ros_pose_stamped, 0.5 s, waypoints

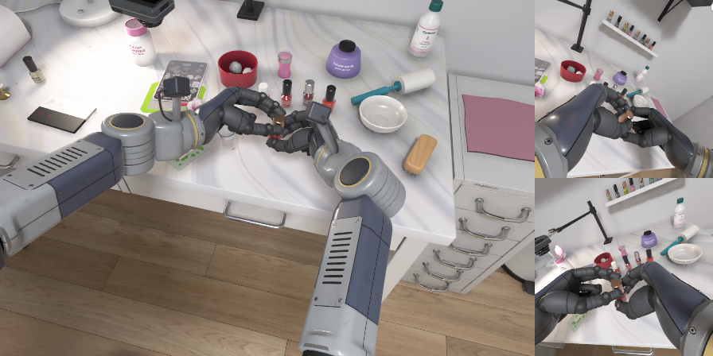R 606 -283 103, 20 80 -57, 97 -24 0, 17, tips 15 30 124, 24 62 126, 6 62 124, -10 43 56, -22 42 51. L 605 -278 136, 19 -90 -39, -98 -20 -1, 15, tips 15 -33 124, 24 -62 125, 7 -63 125, -10 -40 60, -21 -40 55. Camera 168 -367 585, 58 13 -81, 24 -97 1
right_pose: {position: {x: 0.6062, y: -0.2831, z: 0.1031}, orientation: {x: -0.698, y: -0.547, z: -0.364, w: 0.286}}
right_gripper: {position: 0.0171}
right_thumb: {thumb_x: 0.0149, thumb_y: 0.0299, thumb_z: 0.1240}
right_index: {index_x: 0.0242, index_y: 0.0621, index_z: 0.1259}
right_middle: {middle_x: 0.0060, middle_y: 0.0620, middle_z: 0.1243}
right_ring: {ring_x: -0.0101, ring_y: 0.0432, ring_z: 0.0557}
right_little: {little_x: -0.0221, little_y: 0.0420, little_z: 0.0507}
left_pose: {position: {x: 0.6048, y: -0.2779, z: 0.1356}, orientation: {x: 0.643, y: -0.528, z: 0.432, w: 0.347}}
left_gripper: {position: 0.0146}
left_thumb: {thumb_x: 0.0149, thumb_y: -0.0330, thumb_z: 0.1244}
left_index: {index_x: 0.0239, index_y: -0.0625, index_z: 0.1254}
left_middle: {middle_x: 0.0066, middle_y: -0.0626, middle_z: 0.1248}
left_ring: {ring_x: -0.0098, ring_y: -0.0399, ring_z: 0.0604}
left_little: {little_x: -0.0212, little_y: -0.0396, little_z: 0.0547}

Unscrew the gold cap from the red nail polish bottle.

right_pose: {position: {x: 0.6047, y: -0.2825, z: 0.1025}, orientation: {x: -0.781, y: -0.408, z: -0.418, w: 0.220}}
right_gripper: {position: 0.0023}
right_thumb: {thumb_x: 0.0159, thumb_y: 0.0419, thumb_z: 0.1210}
right_index: {index_x: 0.0232, index_y: 0.0561, index_z: 0.1240}
right_middle: {middle_x: 0.0060, middle_y: 0.0569, middle_z: 0.1223}
right_ring: {ring_x: -0.0104, ring_y: 0.0426, ring_z: 0.0560}
right_little: {little_x: -0.0215, little_y: 0.0415, little_z: 0.0510}
left_pose: {position: {x: 0.6050, y: -0.2750, z: 0.1359}, orientation: {x: 0.711, y: -0.391, z: 0.516, w: 0.276}}
left_gripper: {position: 0.0004}
left_thumb: {thumb_x: 0.0169, thumb_y: -0.0439, thumb_z: 0.1204}
left_index: {index_x: 0.0229, index_y: -0.0565, index_z: 0.1234}
left_middle: {middle_x: 0.0056, middle_y: -0.0576, middle_z: 0.1229}
left_ring: {ring_x: -0.0098, ring_y: -0.0417, ring_z: 0.0560}
left_little: {little_x: -0.0214, little_y: -0.0410, little_z: 0.0516}
